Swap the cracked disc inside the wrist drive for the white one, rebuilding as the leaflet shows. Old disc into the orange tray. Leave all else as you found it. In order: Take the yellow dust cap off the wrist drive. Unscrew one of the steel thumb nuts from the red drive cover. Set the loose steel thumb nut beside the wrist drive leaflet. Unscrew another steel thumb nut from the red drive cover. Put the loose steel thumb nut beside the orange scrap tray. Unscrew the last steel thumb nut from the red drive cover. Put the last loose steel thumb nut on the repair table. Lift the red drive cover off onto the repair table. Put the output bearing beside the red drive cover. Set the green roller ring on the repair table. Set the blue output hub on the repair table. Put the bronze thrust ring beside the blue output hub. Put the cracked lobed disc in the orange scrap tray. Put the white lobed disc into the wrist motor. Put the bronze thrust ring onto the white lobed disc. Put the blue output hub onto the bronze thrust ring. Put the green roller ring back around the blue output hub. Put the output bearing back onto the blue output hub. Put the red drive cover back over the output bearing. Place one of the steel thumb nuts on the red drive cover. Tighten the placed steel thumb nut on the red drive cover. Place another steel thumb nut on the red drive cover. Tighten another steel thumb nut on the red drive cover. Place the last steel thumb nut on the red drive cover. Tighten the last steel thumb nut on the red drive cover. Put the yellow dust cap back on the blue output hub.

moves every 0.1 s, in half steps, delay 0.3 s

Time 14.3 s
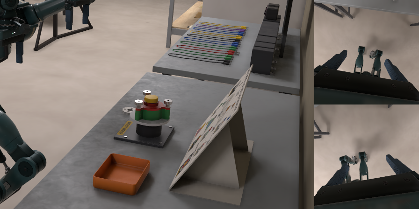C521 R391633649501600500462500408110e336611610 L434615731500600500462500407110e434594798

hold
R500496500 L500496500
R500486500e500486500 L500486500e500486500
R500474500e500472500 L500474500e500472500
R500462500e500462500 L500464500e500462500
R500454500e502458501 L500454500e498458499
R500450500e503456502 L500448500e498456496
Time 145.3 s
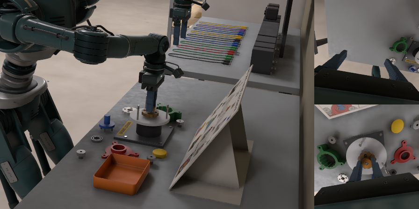C521 R509654637500600500474500403027e465588576 L532622730500600500472500404110e481576785

R470462525
R448480542
R432494555
R422500562
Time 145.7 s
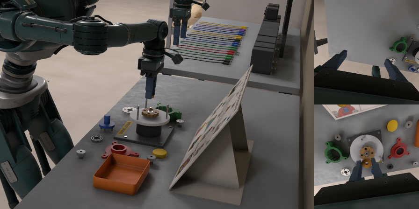C521 R505644640500600500474500404027e464582576 L532622730500600500472500404110e481576785

R420504564
R425524557
R434546551
R457574533
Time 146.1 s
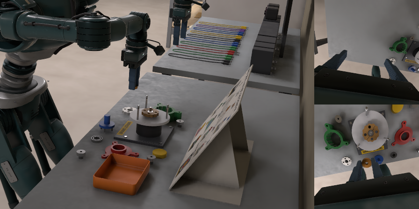C521 R487644654500600500474500403027e467581581 L532622730500600500472500404110e481576785

R480592518
R493598507
R497596500
R500580500
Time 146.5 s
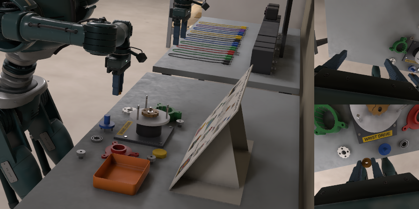C521 R479658661500600500474500403027e470589587 L532622730500600500472500404110e481576785

R501560498e500528510
R501540498
R500524500
R500512500
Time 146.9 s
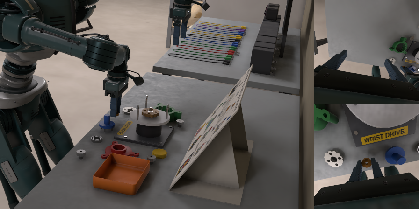C521 R478676661499600500474500403027e470599589 L532622730500600500472500404110e481576785

R500504500500500500514
R500502500500500500513
hold
hold
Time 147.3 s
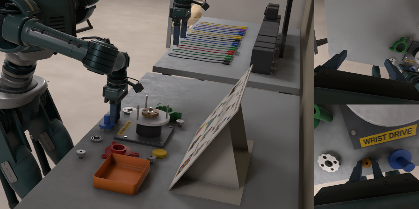C521 R478679661500600500474500403029e470601589 L532622730500600500472500404110e481576785

hold
hold
R500482503
R500458503
R500428500
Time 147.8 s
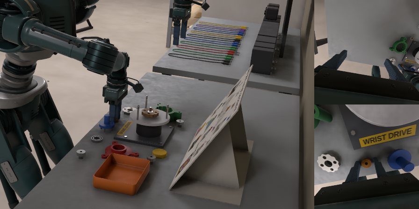C521 R478679661500600500474500403039e470600589 L532622730500600500472500404110e481576785

R501408498
R502398497
R507398493500502500526
R529414476500508500500
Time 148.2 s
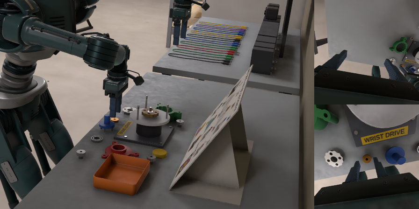C521 R478667661500600501474500403040e470593587 L532622730500600500472500404110e481576785

R553436457499514502500
R572468443499518502500
R581492437500520500500
R582506436500520500500
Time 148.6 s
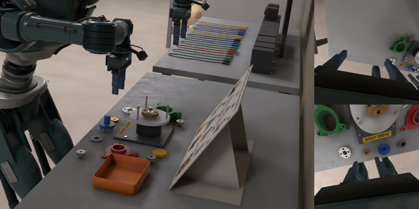C521 R483647657500600501470501405057e468583582 L532622730500600500472500404110e481576785

R578508438500520500500
R562508451498516499500
R543506467498512499500
R522502483
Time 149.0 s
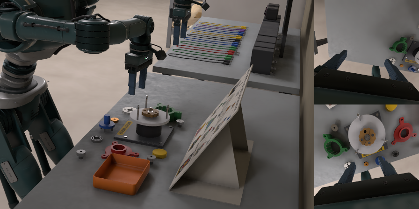C521 R501645643499600501456500410066e465584577 L532622730500600500472500404110e481576785

R506500495
hold
hold
R500520500
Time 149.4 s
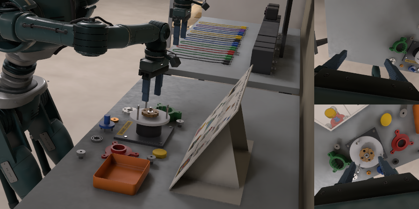C521 R508646637499600500450500414066e464584576 L532622730500600500472500404110e481576785

R500538500e502514501
R500548500e502518501
R501546498e500520500
R500542500e502520504
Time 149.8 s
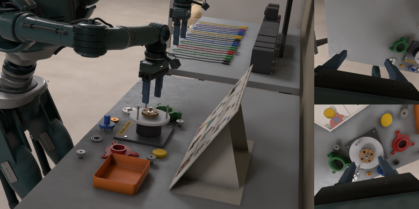C521 R508650637500600500450500414066e464586576 L532622730500600500472500404110e481576785

R500530500
R500516500
hold
hold
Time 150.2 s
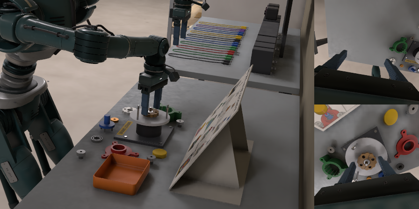C521 R509659637500600500450500414066e465590577 L532622730500600500472500404110e481576785

R500498500501500498479
hold
R500500500500500500500
R500500500
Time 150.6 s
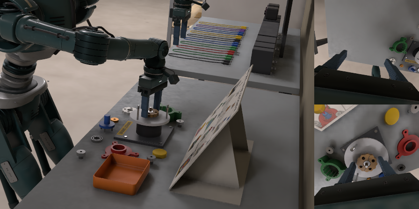C521 R508660637500600500450500414060e465590577 L532622730500600500472500404110e481576785

hold
hold
R500480500
R500460500
R500448500
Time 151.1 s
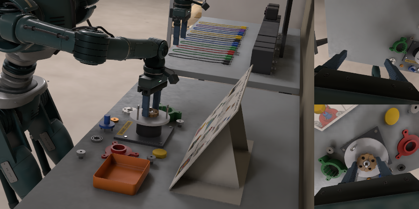C521 R508660637500600500450500414054e465590577 L532622730500600500472500404110e481576785

R500444497
R497446490
R493454475500498500500
R487472446500494500500
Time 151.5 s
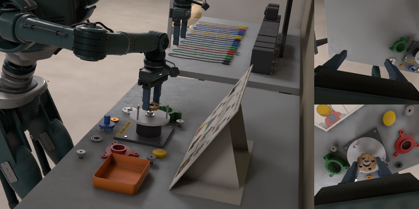C521 R508651637500600500450500414054e464585576 L532622730500600500472500404110e481576785

R483486420500490500500
R478498403500490500500
R475500397500490500500
R475502394499490502500e431500439
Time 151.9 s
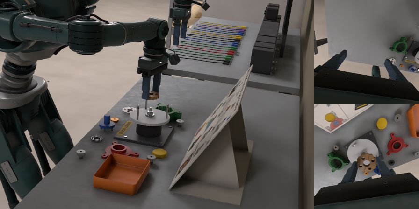C521 R506643628501600500452500412054e457582567 L532622730500600500472500404110e481576785

R476500392499488502500e431500446
R478500393500488500500e430498453
R476500392500490500500
R476500395500490500500
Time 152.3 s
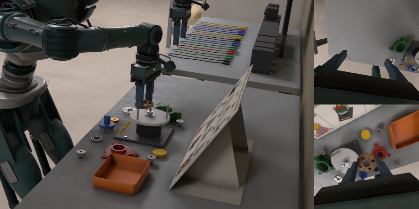C521 R501643605500600500460500409054e443583554 L532622730500600500472500404110e481576785

R476502395500490500500
R478514396499488502500
R479530402499488502500
R485558431
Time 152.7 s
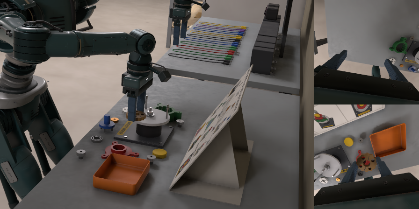C521 R496643582501600501468501405054e427584545 L532622730500600500472500404110e481576785

R492580460
R497576483
R499556494
R499530502
